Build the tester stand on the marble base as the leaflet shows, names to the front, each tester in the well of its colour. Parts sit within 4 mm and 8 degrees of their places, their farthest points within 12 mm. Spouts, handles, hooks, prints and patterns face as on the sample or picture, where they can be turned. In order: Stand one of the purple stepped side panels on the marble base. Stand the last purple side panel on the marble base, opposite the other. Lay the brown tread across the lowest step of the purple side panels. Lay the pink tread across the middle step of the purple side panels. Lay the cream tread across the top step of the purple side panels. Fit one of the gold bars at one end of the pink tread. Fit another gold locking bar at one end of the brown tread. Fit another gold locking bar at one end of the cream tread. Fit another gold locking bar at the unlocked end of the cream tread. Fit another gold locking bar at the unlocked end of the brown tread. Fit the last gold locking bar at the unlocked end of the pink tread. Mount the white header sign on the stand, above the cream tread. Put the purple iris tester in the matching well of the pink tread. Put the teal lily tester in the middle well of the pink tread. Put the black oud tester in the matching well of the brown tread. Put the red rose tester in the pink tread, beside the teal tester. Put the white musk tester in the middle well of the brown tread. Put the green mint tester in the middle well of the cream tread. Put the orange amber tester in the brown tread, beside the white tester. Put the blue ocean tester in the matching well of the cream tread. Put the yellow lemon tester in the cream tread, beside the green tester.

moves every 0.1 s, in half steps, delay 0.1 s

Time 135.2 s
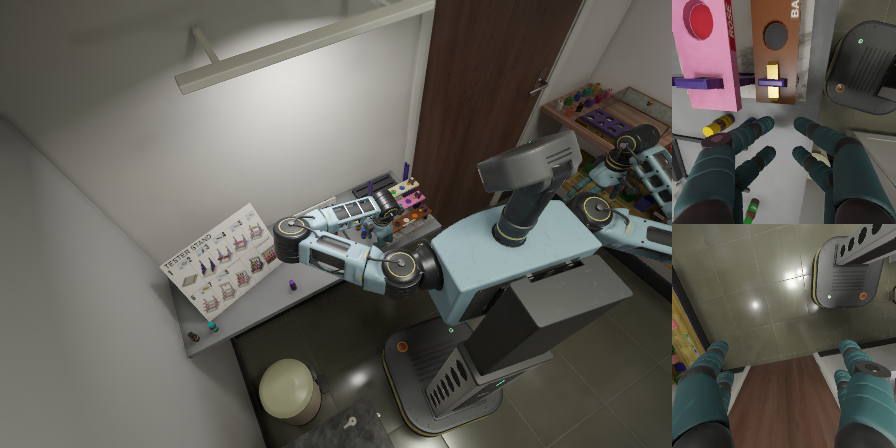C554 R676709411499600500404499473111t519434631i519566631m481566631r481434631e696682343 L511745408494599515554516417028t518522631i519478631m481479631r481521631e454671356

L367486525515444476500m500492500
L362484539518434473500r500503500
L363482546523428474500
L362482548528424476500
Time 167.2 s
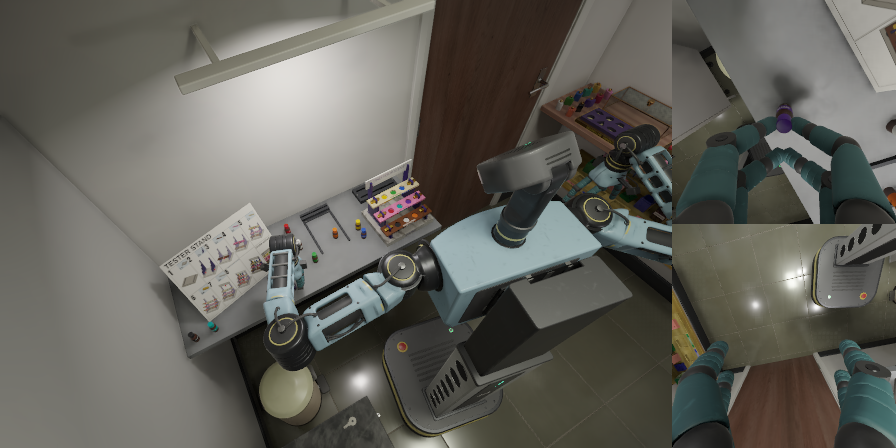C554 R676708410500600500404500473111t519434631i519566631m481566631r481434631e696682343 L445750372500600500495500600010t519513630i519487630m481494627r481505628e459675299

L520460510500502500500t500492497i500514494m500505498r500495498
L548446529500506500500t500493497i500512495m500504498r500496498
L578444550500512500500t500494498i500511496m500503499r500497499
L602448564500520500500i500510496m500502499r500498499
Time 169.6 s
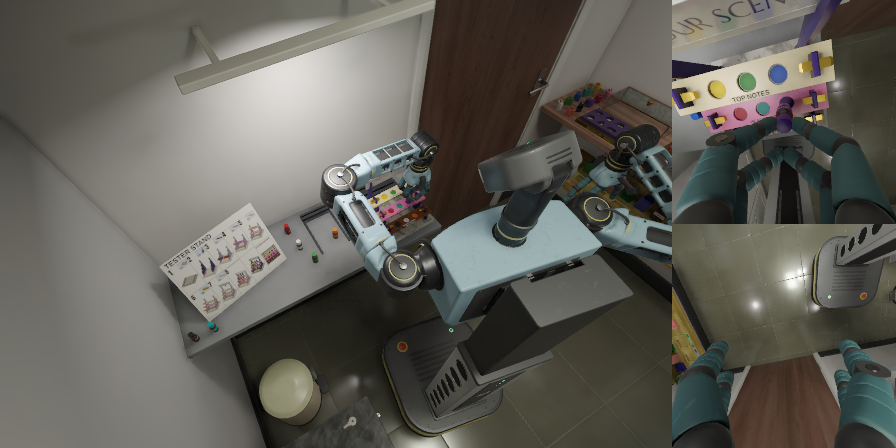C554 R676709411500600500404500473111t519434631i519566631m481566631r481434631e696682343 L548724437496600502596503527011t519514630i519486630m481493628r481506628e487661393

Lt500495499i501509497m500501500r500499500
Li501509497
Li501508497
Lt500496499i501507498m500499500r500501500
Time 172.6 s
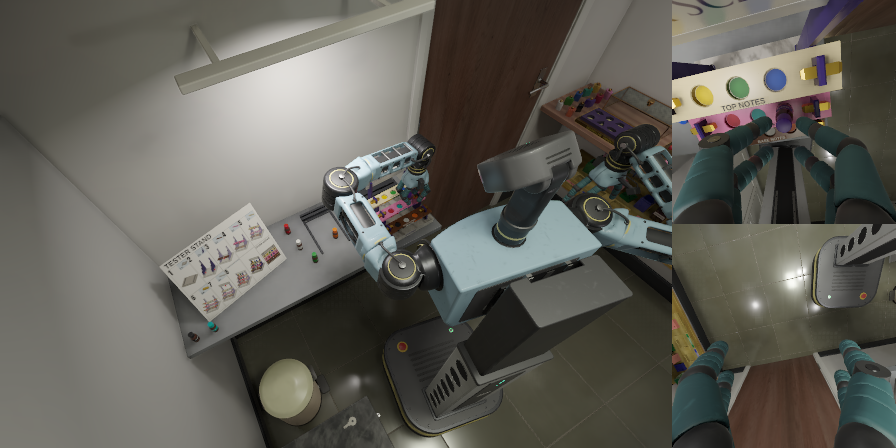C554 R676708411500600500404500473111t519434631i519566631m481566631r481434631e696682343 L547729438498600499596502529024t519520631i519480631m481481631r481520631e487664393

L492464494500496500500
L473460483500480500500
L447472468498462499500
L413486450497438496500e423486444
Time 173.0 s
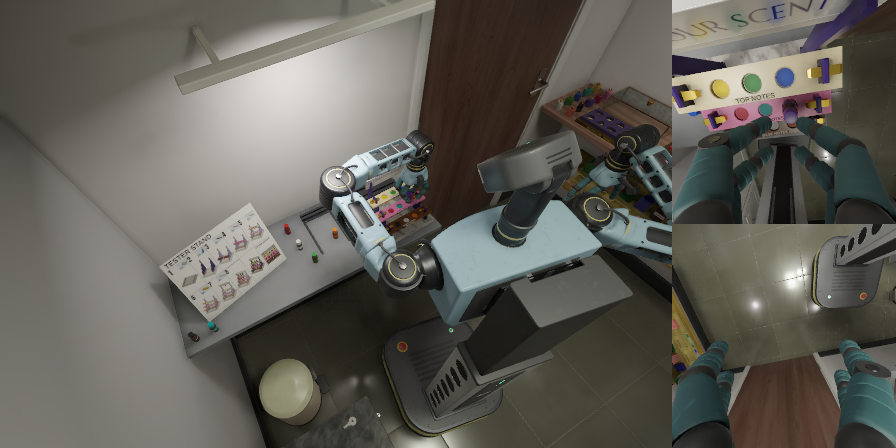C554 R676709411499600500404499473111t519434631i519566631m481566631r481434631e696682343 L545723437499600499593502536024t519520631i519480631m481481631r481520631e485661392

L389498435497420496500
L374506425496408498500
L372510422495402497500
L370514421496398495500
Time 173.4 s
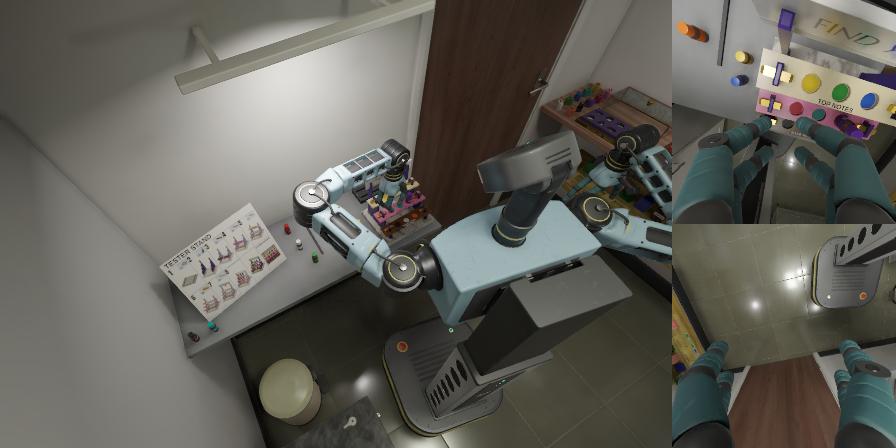C554 R676708411499600500404499473111t519434631i519566631m481566631r481434631e696682343 L525723426502600498565500576024t519520631i519480631m481480631r481520631e469660379

L370514421496398495500
L369514418497398496500
L369514418497396496500
L369516418499396497500
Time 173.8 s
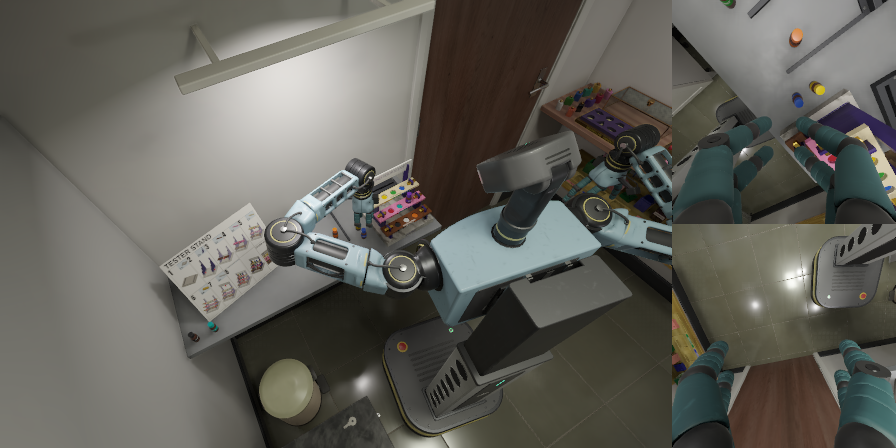C554 R676708411499600500404499473111t519434631i519566631m481566631r481434631e696682343 L499726410507600500499500600024t519520631i519480631m481480631r481520631e452665347

L369516418499396497500
L369516418500394496500
L372514417500394496500
L371514419501394498500
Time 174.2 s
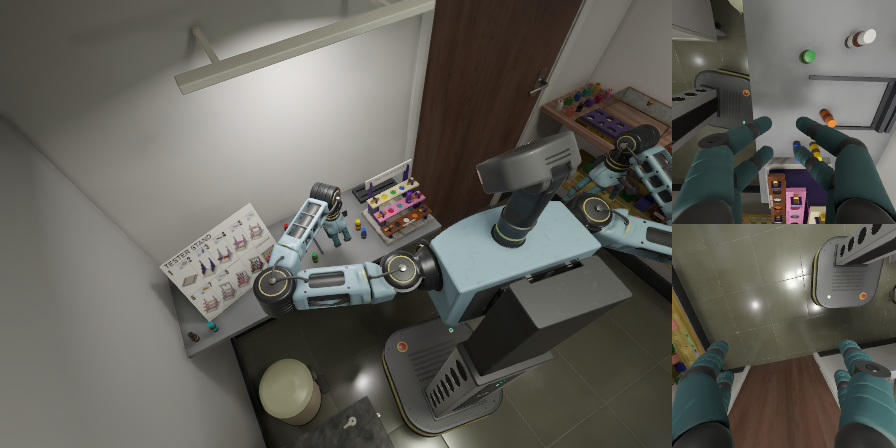C554 R676708410499600500404499473111t519434631i519566631m481566631r481434631e696682343 L479728398508600505445500584024t519520631i519480631m481480631r481520631e451670325

L371514419501394498500e540530385
L370514421503394499500e544532399
L370516421503394499500e544530417
L370516421504394502500e541520431
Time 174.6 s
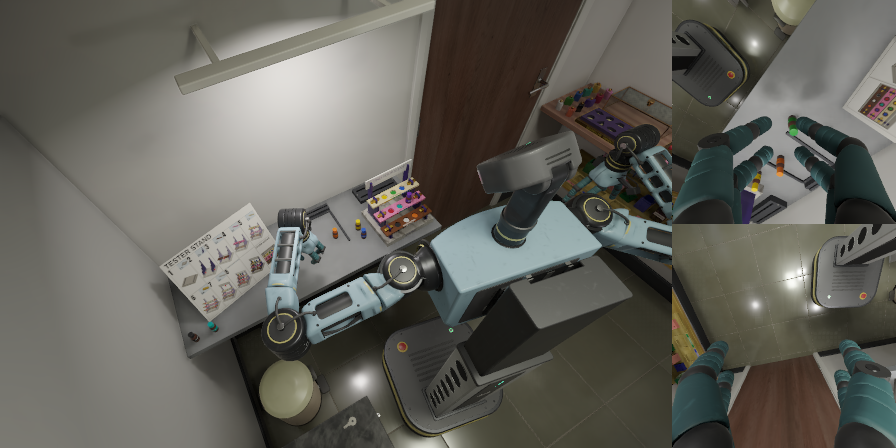C554 R676708410500600500404500473111t519434631i519566631m481566631r481434631e696682343 L452731382505599512403501525024t519520631i519480631m481480631r481520631e459677300

L369516423504392502500e535512446
L369514423503392504500e527510462
L368514424503394504500e519510476
L368516424503394504500e511508488
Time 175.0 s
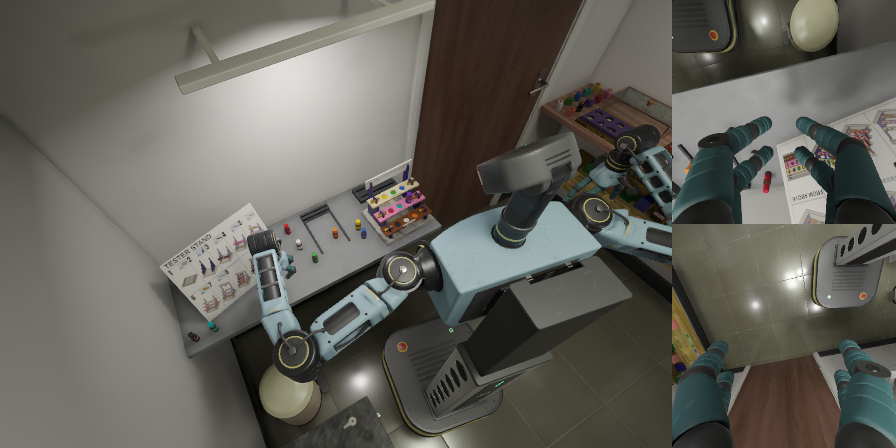C554 R676708410500600500404500473111t519434631i519566631m481566631r481434631e696683343 L429733368495599514408501460024t519520631i519480631m481480631r481520631e465679292

L368516424503396504500e504504497
L368514424502396505500e493498510
L368514424501398507500e485498519
L367514426499400506500e475494534
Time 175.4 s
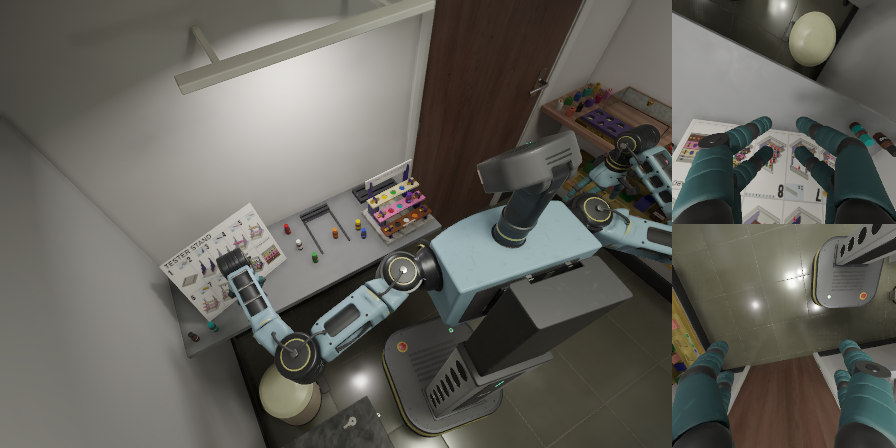C554 R676708410500600500404500473111t519434631i519566631m481566631r481434631e696682343 L408736357487599511444502417024t519520631i519480631m481480631r481520631e465679292

L369514427499402506500e469492547
L373512432499410506500
L382512436499420506500
L405508448497442505500
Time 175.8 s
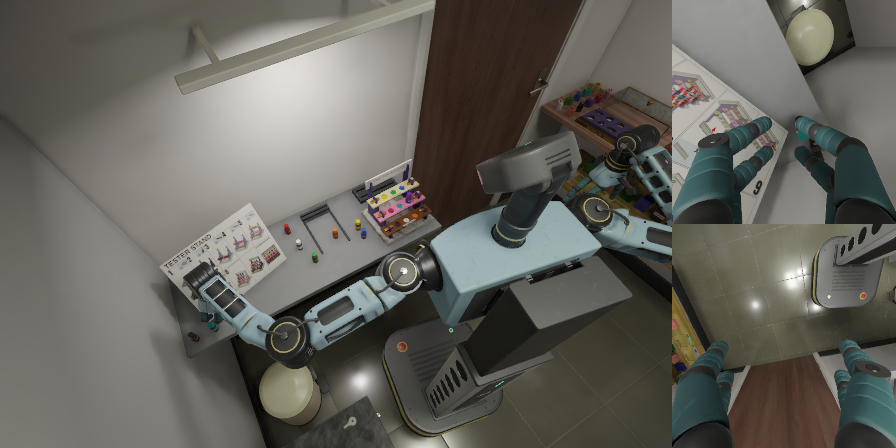C554 R675708410500600500404500473111t519434631i519566631m481566631r481434631e696682343 L382739342482598500505501400024t519520631i519480631m481480631r481520631e457677303

L429504463497462505500
L459500479
hold
L495498497498498504500
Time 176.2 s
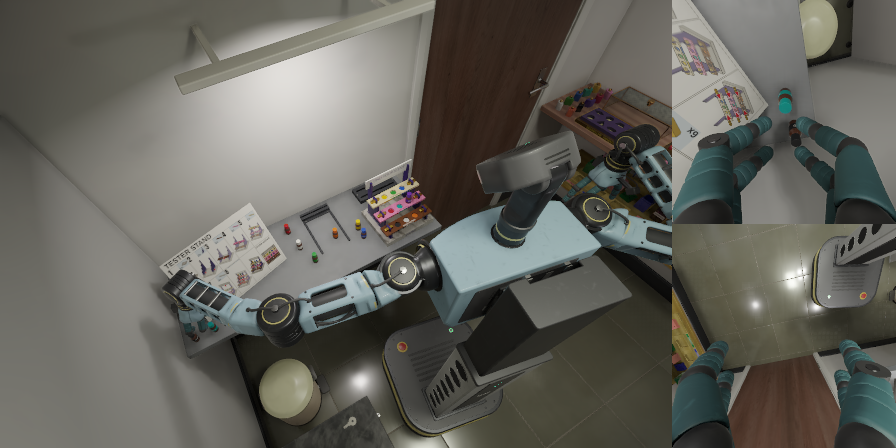C554 R675708410500600500404500473111t519434631i519566631m481566631r481434631e696682343 L373740337481598496521501402024t519520631i519480631m481480631r481520631e454674311

hold
hold
L504502502498516508500
L507504504498534517500
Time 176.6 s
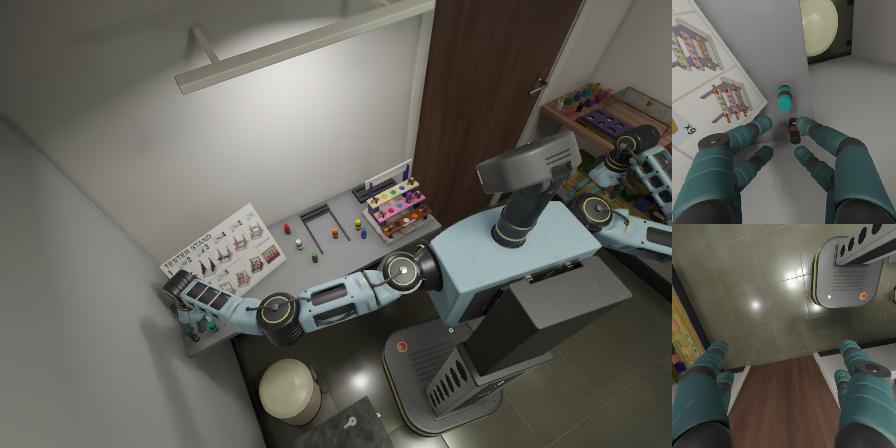C554 R675708410500600500404500473111t519434631i519566631m481566631r481434631e696682343 L373740338479598496520500402024t519520631i519480631m481480631r481520631e454675311

L511506506500554527500
L512508506500564530500e539526426
L511512506502560526500
L508520506503546520500
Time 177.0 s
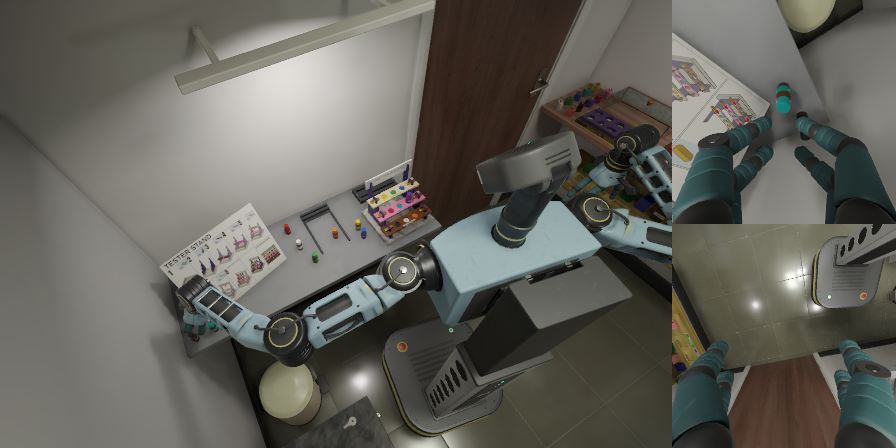C554 R676708410500600500404500473111t519434631i519566631m481566631r481434631e696682343 L374742339463593506484500401024t519520631i519480631m481480631r481520631e460678299

L505532503502528513500
L504538502t500495500i500504500m500505500r500495500
L502528501
Lt500495500i500504500m500505500r500495500
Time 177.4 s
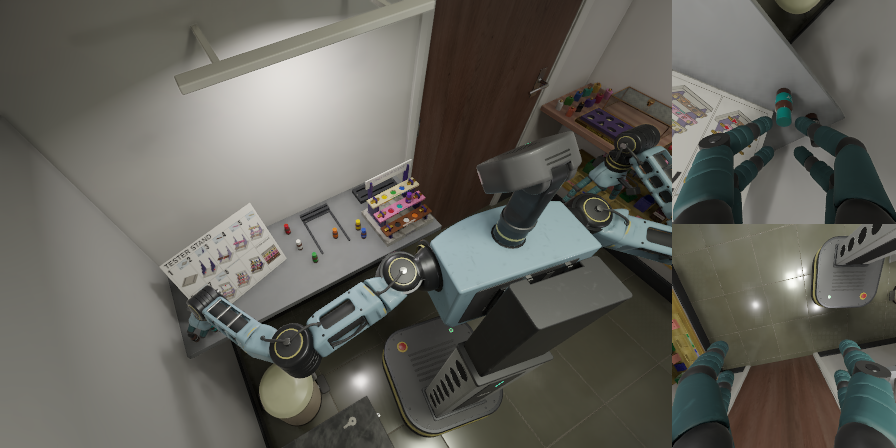C554 R675708410500600500404500473111t519434631i519566631m481566631r481434631e696682343 L374748339459590512472500404018t519516631i519482631m481483631r481517631e462680296

Lt500499500i500501500m500501500r500499500
Lt500493498i500510497m500511496r500489496
Lt500487495i500520492m500520491r500480491
Lt500484493i500525488m500524488r500476488
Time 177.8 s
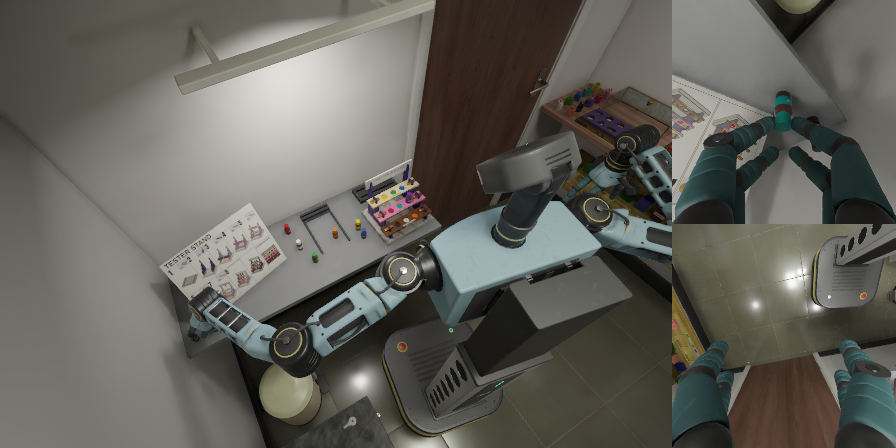C554 R675708410500600500404500473111t519434631i519566631m481566631r481434631e696682343 L374748339459590512472500404012t519513631i519485630m481490629r481510629e462680296

Lt500487494i500520490m500513493r500487493
Lt500490496i500516493m500509496r500491496
Lt500492497i500512495m500505498r500495498
Lt500494498i500510496m500503499r500497499
Lt500495499i500508498m500501500r500499500
Lt500496499i500507498m500500501r500500501
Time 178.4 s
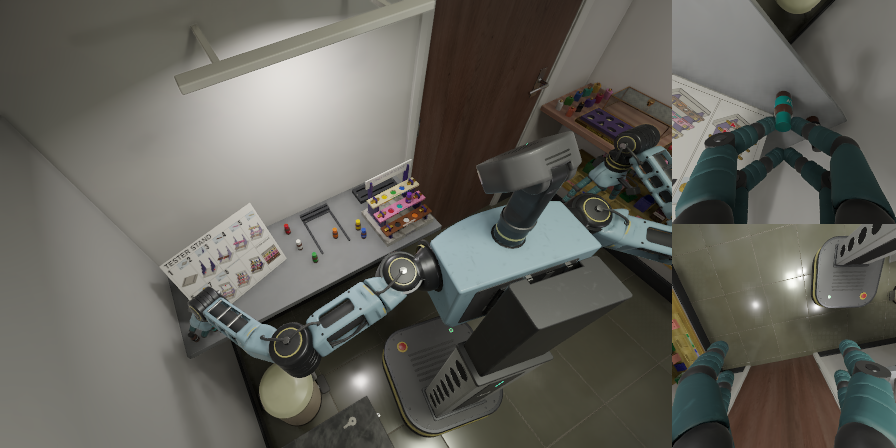C554 R675708410500600500404500473111t519434631i519566631m481566631r481434631e696682343 L374748339459590512472500404011t519513630i519486630m481494628r481506628e462680296

Lt500497499i500505499m500498501r500501501
L502498501t500498499i500504499m500498501r500502501
L504498502i500503499m500497501r500503501
Lt500499500
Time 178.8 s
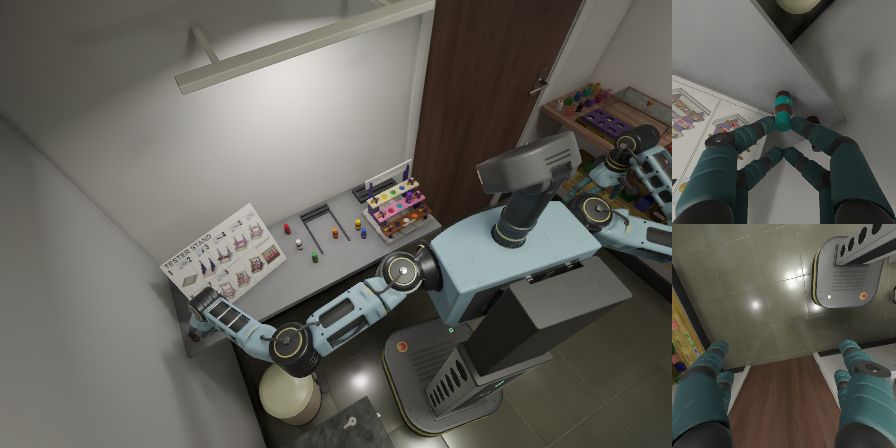C554 R675708410500600500404500473111t519434631i519566631m481566631r481434631e696682343 L374748340459590512472500404013t519513631i519485631m481492630r481508630e462680296

Li500502499m500497501r500503501
hold
hold
L503476499
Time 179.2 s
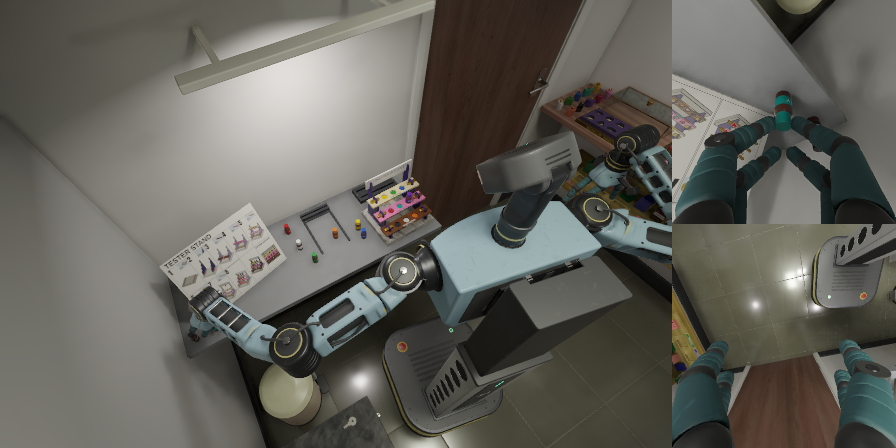C554 R675708410500600500404500473111t519434631i519566631m481566631r481434631e696682343 L375748340459590512472500404013t519514631i519484631m481489630r481511630e462680296

L508454502m500499500r500501500
L533442515500506500500t500499500i500502500e518502473
L562444532500514500500m500499500r500501500e528508463
L595454552500524500500
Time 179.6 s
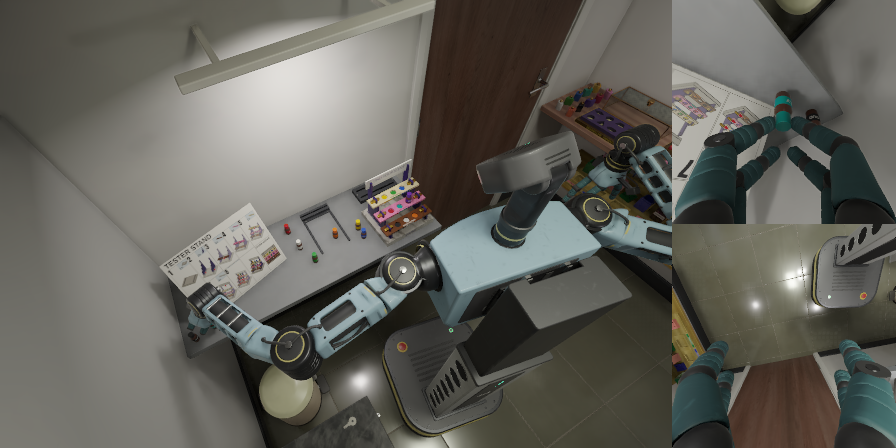C554 R675708410500600500404500473111t519434631i519566631m481566631r481434631e696682343 L378740341459590513470500405014t519514631i519484631m481488631r481512631e465680292

L618464564500532500500
L632472571501540498500e537502459
L636476573501544498500e535502464
L636480573501546498500e527502474
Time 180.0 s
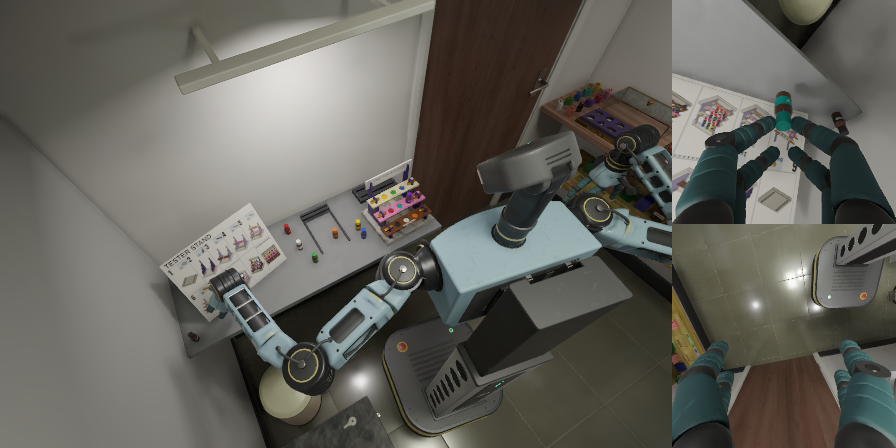C554 R676708410500600500404500473111t519434631i519566631m481566631r481434631e696682343 L399734352462590520452499412014t519514632i519484631m481488631r481512631e471680284

L636482573501550498500e522498480
L636484576501554498500e515502488
L636482578499560497500e505500496
L634482577500564496500e495500504
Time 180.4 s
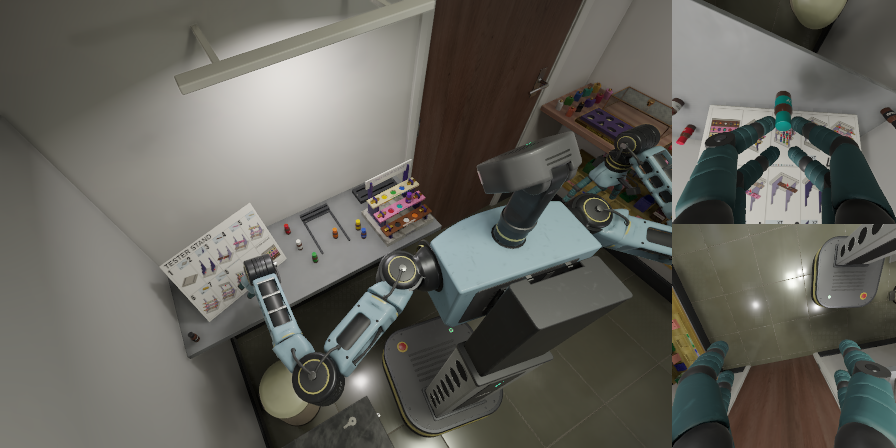C554 R676708410500600500404500473111t519434631i519566631m481566631r481434631e696682343 L420731364468590529431499428014t519514632i519484631m481488631r481512631e474680281

L634482577500570496500e487498511
L631478577501576498500e477496522
L630476579501584498500e465492532
L630472579501590498500e453492550
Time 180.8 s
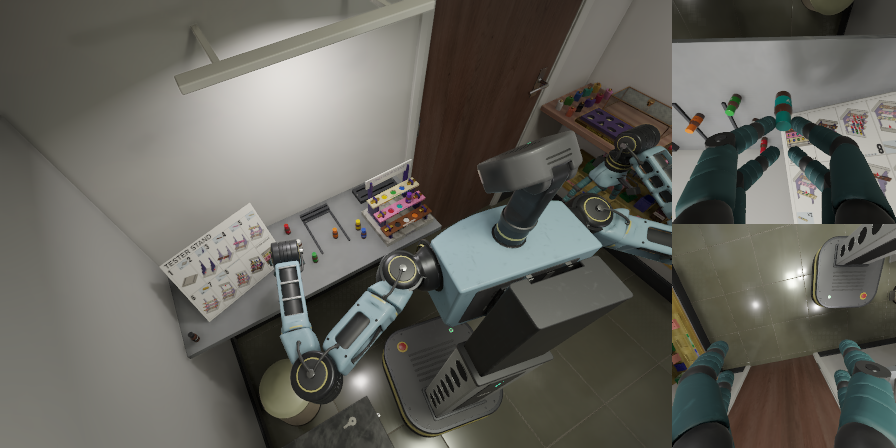C554 R676708410500600500404500473111t519434631i519566631m481566631r481434631e696682343 L447727380485591540405499468014t519514632i519484631m481488631r481512631e471679284

L629472581499598497500e442488564
L628470583499602497500e433484585
L626470584499606497500e429476605
L627472585501606498500e433468628
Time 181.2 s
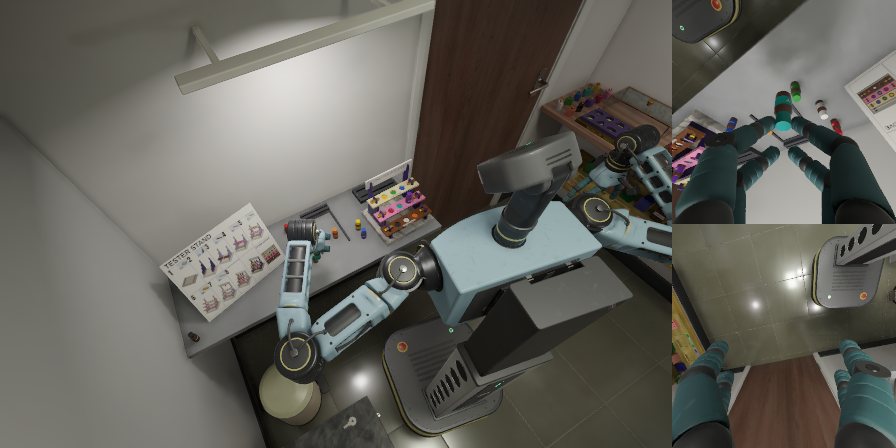C554 R676708410500600500404500473111t519434631i519566631m481566631r481434631e696682343 L470722394511591540404499527014t519514632i519484631m481488631r481512631e460676299

L628476583501604498500
L630480584501598498500
L630484584499592497500
L633490583501584498500
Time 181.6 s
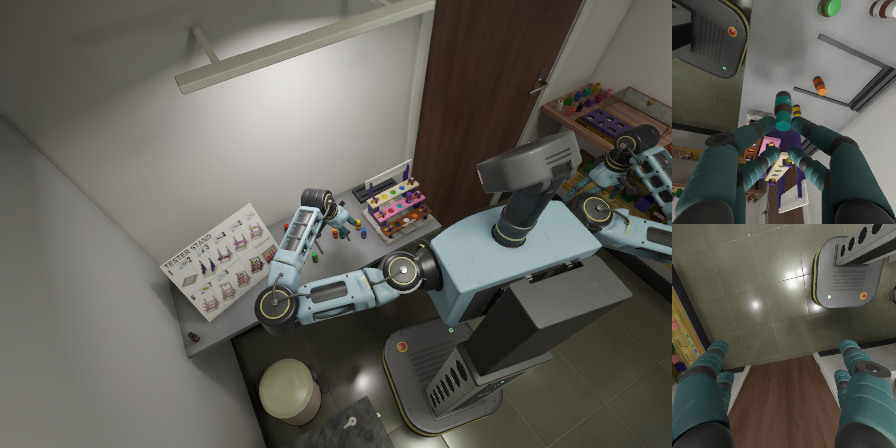C554 R676708410500600500404500473111t519434631i519566631m481566631r481434631e696682343 L493718409532591525438500579014t519514632i519484631m481488631r481512631e451668327

L635496582501576498500
L636504580501566498500e535470670
L637510578501554498500e556476665
L632516576501542498500
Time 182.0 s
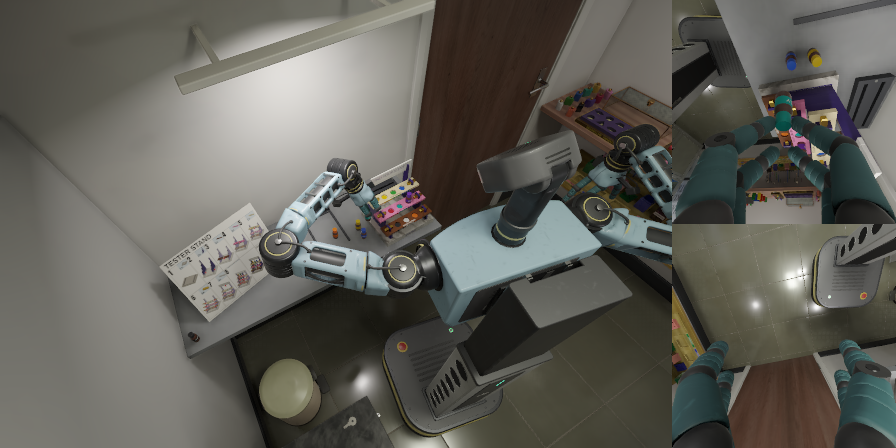C554 R676708411500600500404500473111t519434631i519566631m481566631r481434631e696682343 L517717424540591507480501598014t519514632i519484631m481488631r481512631e456662358

L627520568503532499500
L605518555504522497500
L579516539504514497500
L544510523
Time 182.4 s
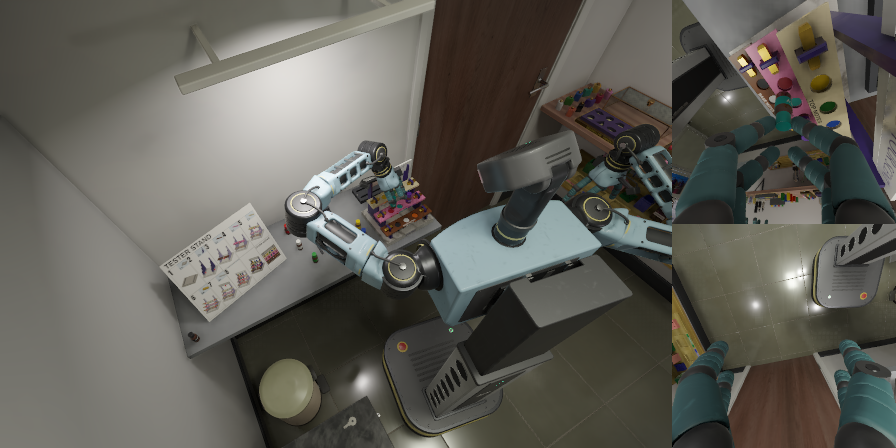C554 R676709411500600500404500473111t519434631i519566631m481566631r481434631e696682343 L538721435541591499499501600014t519514632i519484631m481488631r481512631e468663378

hold
hold
L499498497
hold
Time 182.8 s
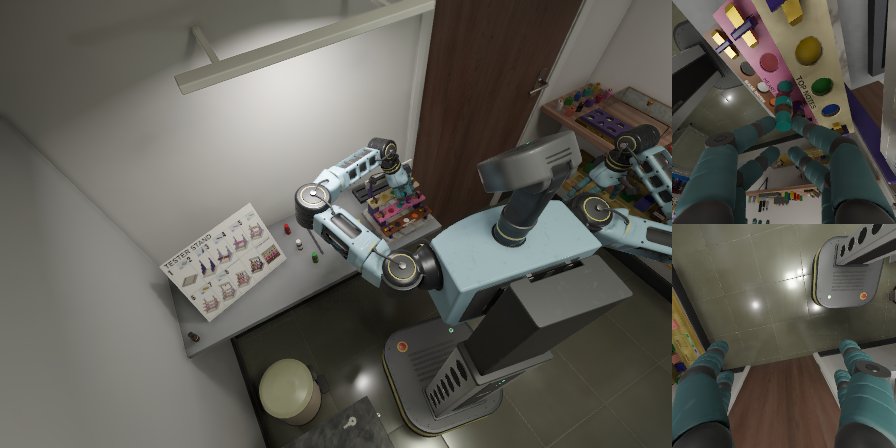C554 R676708411500600500404500473111t519434631i519566631m481566631r481434631e696682343 L542722438542591499501500600014t519514632i519484631m481488631r481512631e470663380

L499500497
L497512501501500503500
L495524502500502504500
L495530502
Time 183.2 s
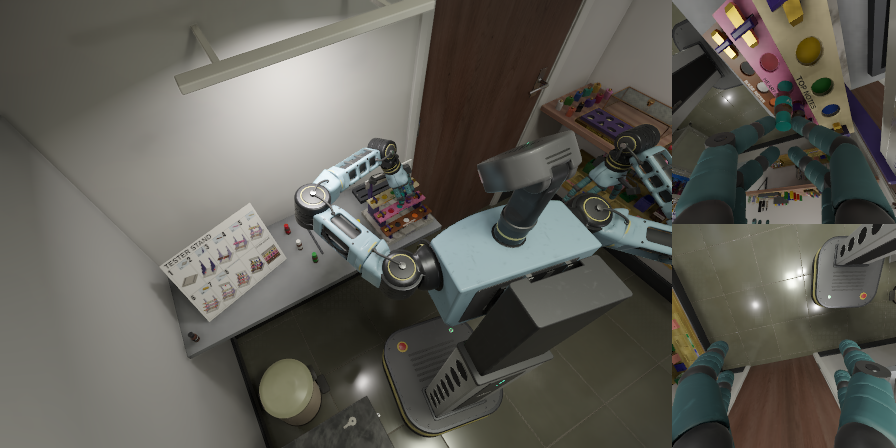C554 R676708411500600500404500473111t519434631i519566631m481566631r481434631e696682343 L542723438541591500501500600014t519514632i519484631m481488631r481512631e470664380

L496526500i500501499
L498516499t500499500i500501500
L499506497t500501500i500499500m500499500r500501500
Lt500504500i500497500m500496500r500504500
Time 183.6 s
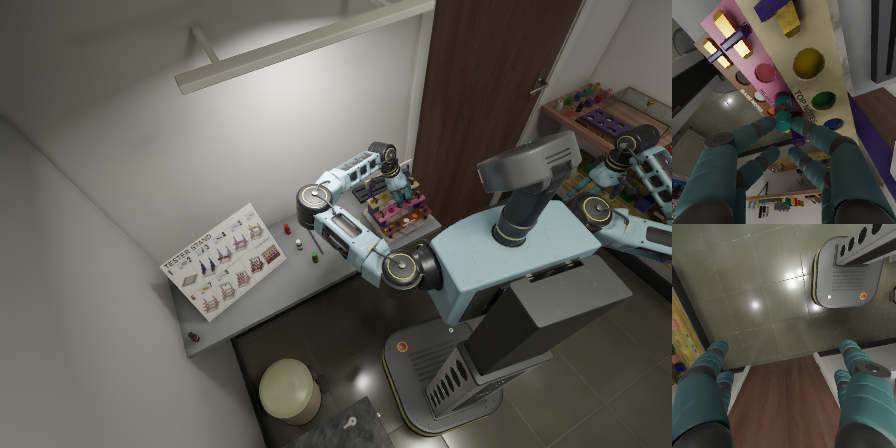C554 R676708411500600500404500473111t519434631i519566631m481566631r481434631e696682343 L542727438540592499502500600014t519514632i519484631m481488631r481512631e471665381

Lt500506500i500495500m500494500r500506500
Lt500505500m500494501r500508501
Li500498500r500508501
Lm500497500
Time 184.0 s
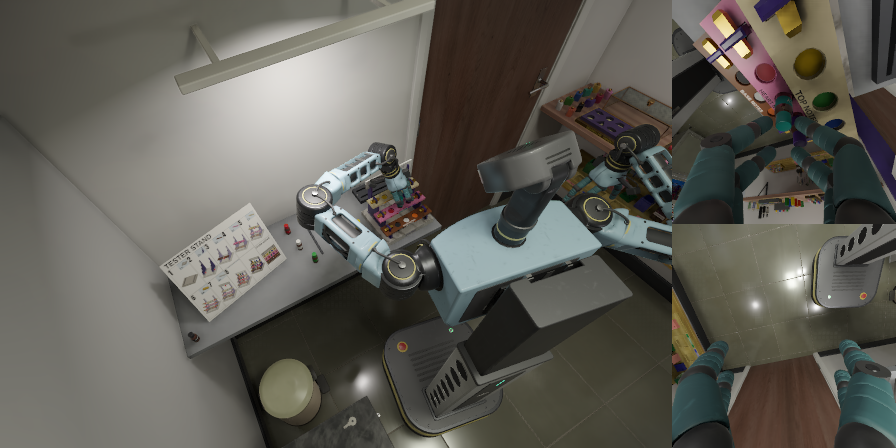C554 R676708411500600500404500473111t519434631i519566631m481566631r481434631e696682343 L542727438540592499502500600024t519519632i519479632m481482631r481517631e470665381

Lr500506501
Lt500501500
Lt500501499
hold
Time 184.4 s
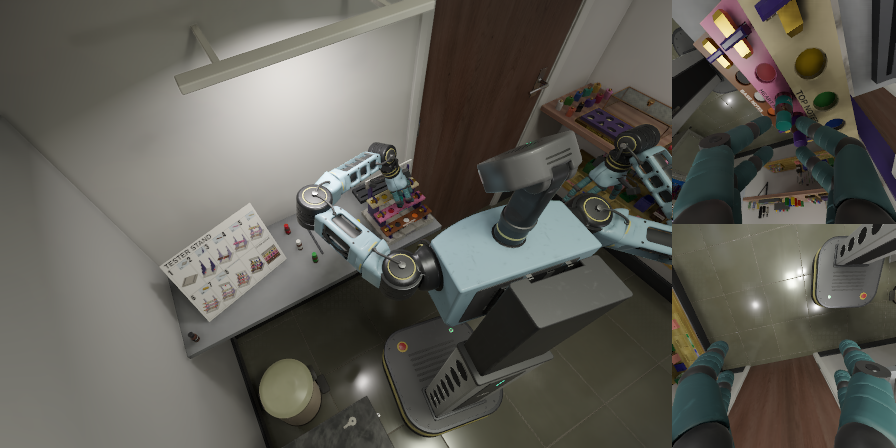C554 R676708411500600500404500473111t519434631i519566631m481566631r481434631e696682343 L542727438540592499502500600024t519520631i519479632m481480631r481522631e470665381

Lr500501500
Lt500501500
L499498497r500500501
L497480496r500499500
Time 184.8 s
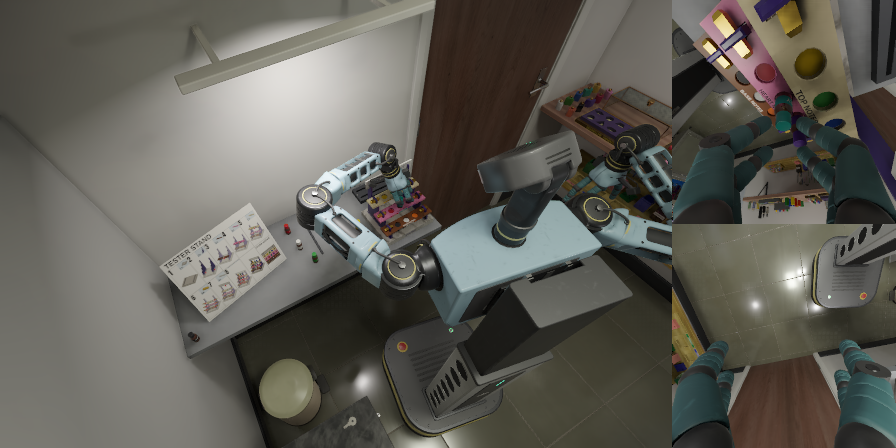C554 R676708411500600500404500473111t519434631i519566631m481566631r481434631e696682343 L542727438540592499502500600025t519520630i519479632m481480631r481523631e470665381

L492462494500498500500
L468458479502492501500r500498499
L440468460500484500500t500499500
L408484438499472502500
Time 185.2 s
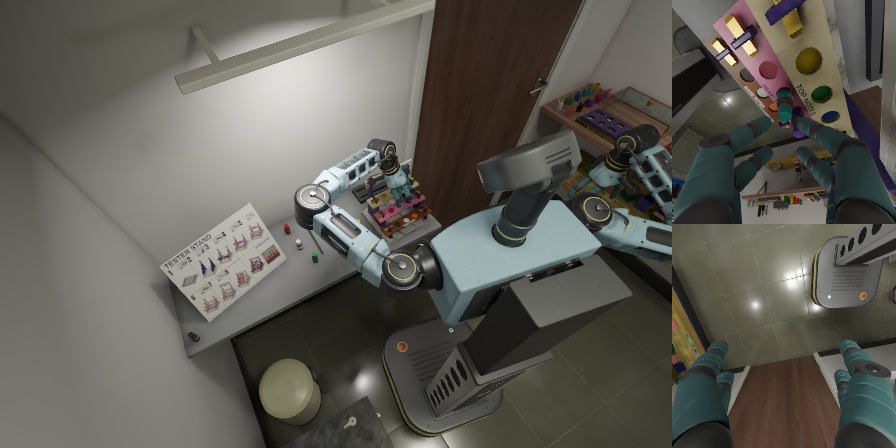C554 R676709411499600500404499473111t519434631i519566631m481566631r481434631e696682343 L539722436540592501499500600025t519521631i519479632m481480631r481521631e466663376

L386498425499464502500r500499500e427496381
L376508417498456504500
L375514415498450504500
L375516415498446504500
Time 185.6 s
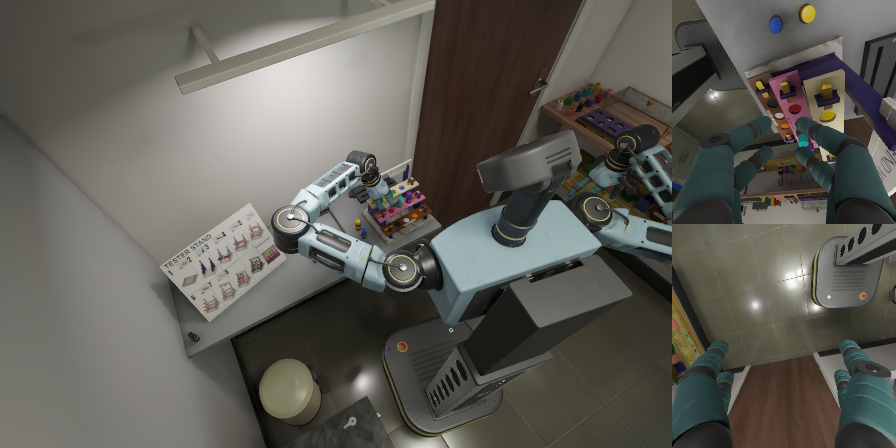C554 R676708411499600500404499473111t519434631i519566631m481566631r481434631e696682343 L519721424538592510475499597024t519520631i519479632m481480631r481520631e454663352

L374518416496442503500
L374518416495436504500
L374520416495432504500
L376520417495426504500
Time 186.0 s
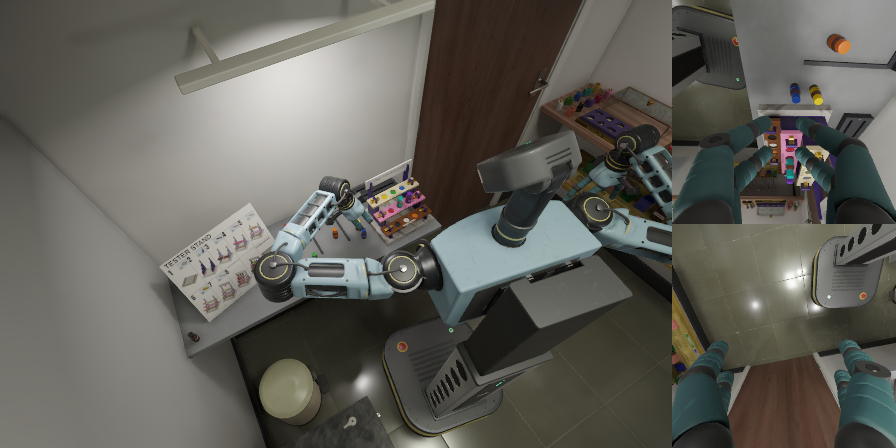C554 R676708411499600500404499473111t519434631i519566631m481566631r481434631e696682343 L496724409530593522442500581024t519520631i519479632m481480631r481520631e451670323

L376520417494422503500e539538365
L375520419494416503500e548536378
L375520419494412503500e554534393
L374518421492406503500e553528412
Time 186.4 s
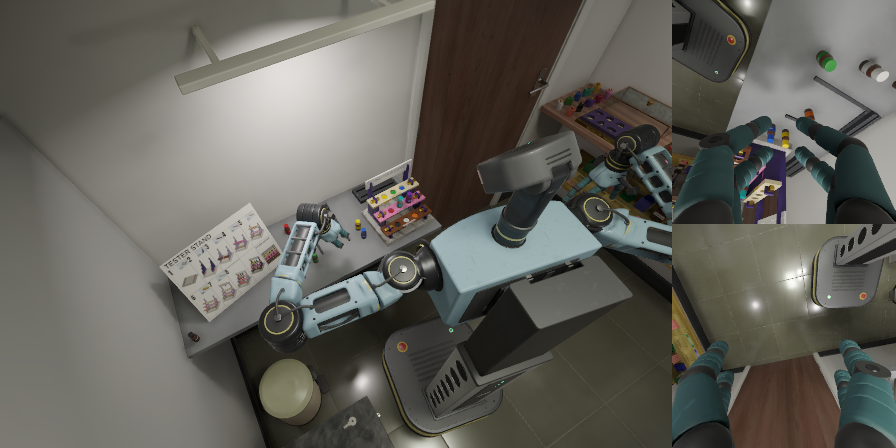C554 R676708410500600500404500473111t519434631i519566631m481566631r481434631e696682343 L473728395516594531410500544024t519520631i519479632m481480631r481520631e459677300

L374516421492402503500
L373516420492400503500
L373516420493398501500e535506459
L373516420492398498500e524502472
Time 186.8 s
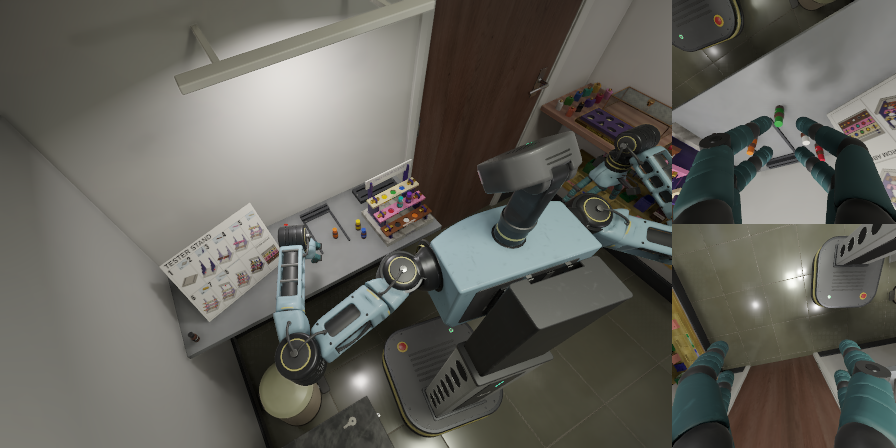C554 R676708410500600500404500473111t519434631i519566631m481566631r481434631e696682343 L450731381496595531401501485024t519520631i519479632m481480631r481520631e467679288

L372516422492398498500e512502486
L372516422492400498500e502498496
L371516423494404499500e495500506
L371516423495408497500e489500512
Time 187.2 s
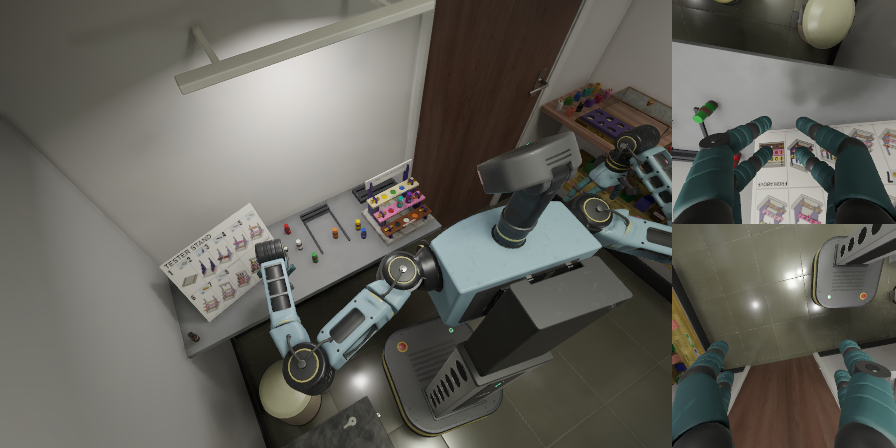C554 R676708410500600500404500473111t519434631i519566631m481566631r481434631e696683343 L427733367483596520428501430024t519520631i519479632m481480631r481520631e469679287

L371516423496412498500e482500522
L372516422497418496500
L372516422496426498500
L372518422496436498500
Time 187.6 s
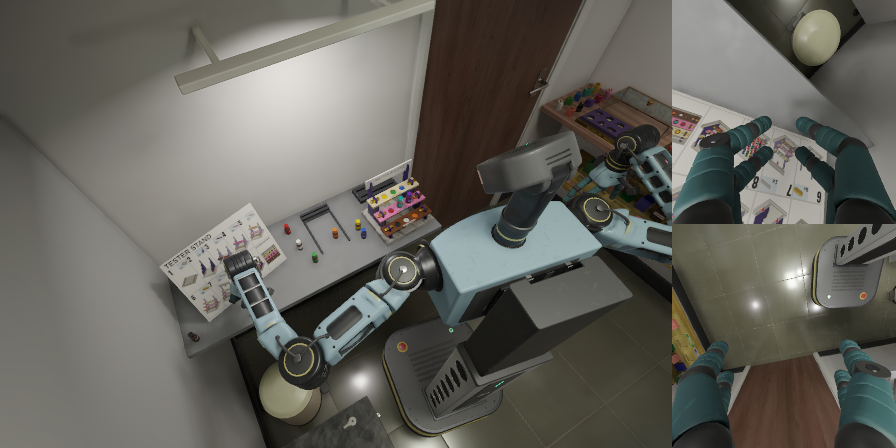C554 R676708410500600500404500473111t519434631i519566631m481566631r481434631e696682343 L404736353479597508473502404024t519520631i519479632m481480631r481520631e465679292

L373518423498444499500e462490555
L374518425498456499500e459490569
L381516429500468500500e458486580
L403514440499480502500
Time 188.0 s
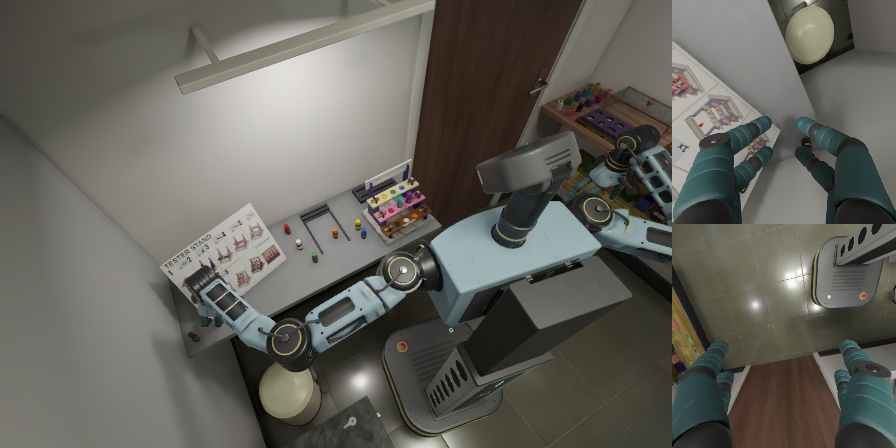C554 R675708410500600500404500473111t519434631i519566631m481566631r481434631e696682343 L381740339481598500505501400024t519520631i519479632m481480631r481520631e457676304

L427508453
L458500473497496505500
hold
hold
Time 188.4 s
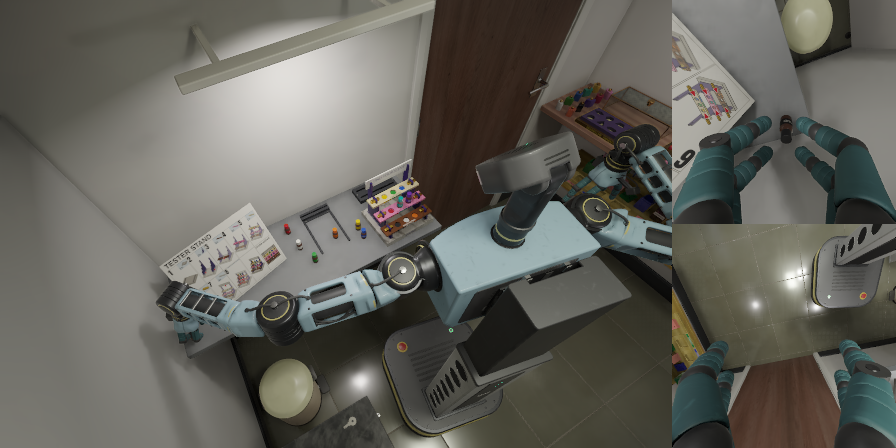C554 R675708410500600500404500473111t519434631i519566631m481566631r481434631e696683343 L369742332480598498512501401024t519520631i519479632m481480631r481520631e453674313

hold
hold
L500516496500512500500
L500534496500522500500
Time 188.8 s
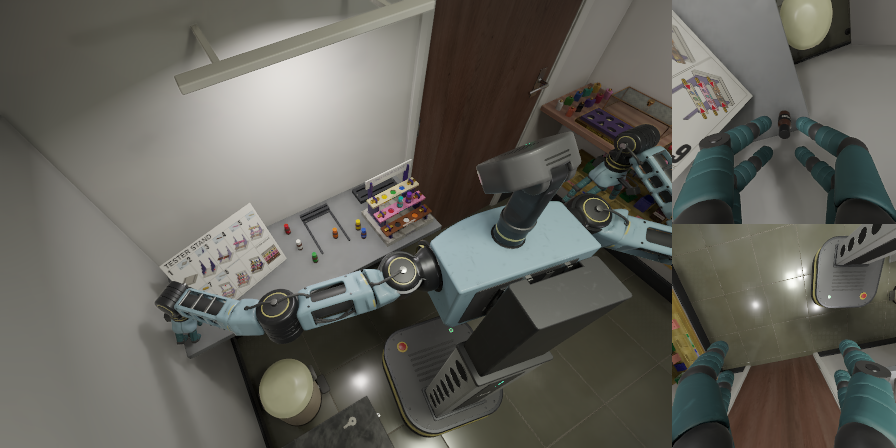C554 R675708410500600500404500473111t519434631i519566631m481566631r481434631e696682343 L369742332479598498512500401024t519520631i519479632m481480631r481520631e453675314

L500546496500522500500
L501544498
L501530498
hold
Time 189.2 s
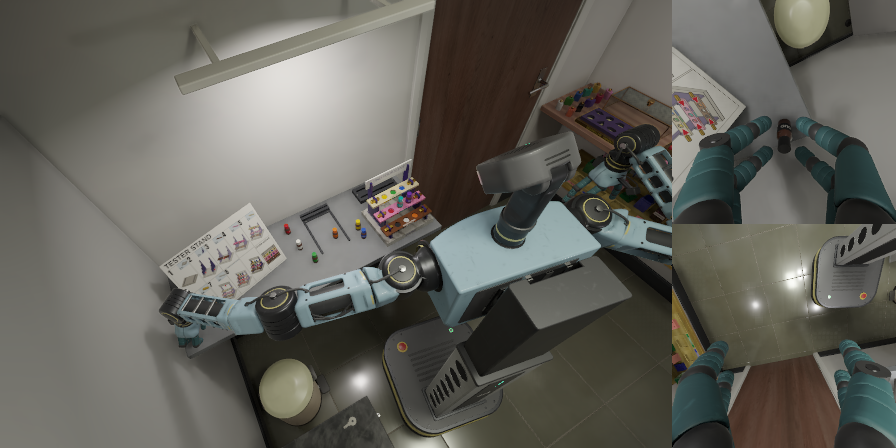C554 R675708410500600500404500473111t519434631i519566631m481566631r481434631e696682343 L369750331479598500501500400024t519520631i519479632m481480631r481520631e452675317

hold
Lt500496500i500506499m500504500r500496500
hold
Lt500496500m500504500r500496500
